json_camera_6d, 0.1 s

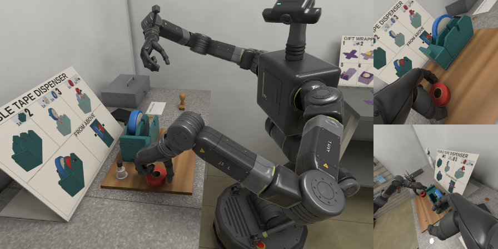R -98 -234 862, 63 77 -12, -72 52 -46, 35, tips 15 22 125, 24 72 126, 6 72 125, -10 40 66, -21 39 60. L -91 145 656, -1 84 54, 90 24 -36, 76, tips 15 -2 125, 24 -93 126, 6 -92 126, -10 -40 66, -21 -40 59. Base. Camera 513, 1 -85 -53
{"right": {"position": [-0.098, -0.234, 0.862], "rotation": [0.294, -0.378, -0.878, -0.719, 0.518, -0.464], "gripper": 0.035, "thumb": [0.015, 0.022, 0.125], "index": [0.024, 0.072, 0.126], "middle": [0.006, 0.072, 0.125], "ring": [-0.010, 0.040, 0.066], "little": [-0.021, 0.039, 0.060]}, "left": {"position": [-0.091, 0.145, 0.656], "rotation": [0.439, -0.476, 0.762, 0.899, 0.244, -0.364], "gripper": 0.076, "thumb": [0.015, -0.002, 0.125], "index": [0.024, -0.093, 0.126], "middle": [0.006, -0.092, 0.126], "ring": [-0.010, -0.040, 0.066], "little": [-0.021, -0.040, 0.059]}, "base": [0.000, 0.000, 0.000]}

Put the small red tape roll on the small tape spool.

{"right": {"position": [-0.097, -0.234, 0.863], "rotation": [0.293, -0.379, -0.878, -0.719, 0.517, -0.464], "gripper": 0.035, "thumb": [0.015, 0.022, 0.125], "index": [0.024, 0.072, 0.126], "middle": [0.006, 0.072, 0.125], "ring": [-0.010, 0.040, 0.066], "little": [-0.021, 0.039, 0.060]}, "left": {"position": [-0.091, 0.151, 0.660], "rotation": [0.439, -0.476, 0.762, 0.898, 0.246, -0.364], "gripper": 0.069, "thumb": [0.015, -0.006, 0.125], "index": [0.024, -0.089, 0.126], "middle": [0.006, -0.088, 0.126], "ring": [-0.010, -0.040, 0.066], "little": [-0.021, -0.040, 0.059]}, "base": [0.000, 0.000, 0.000]}
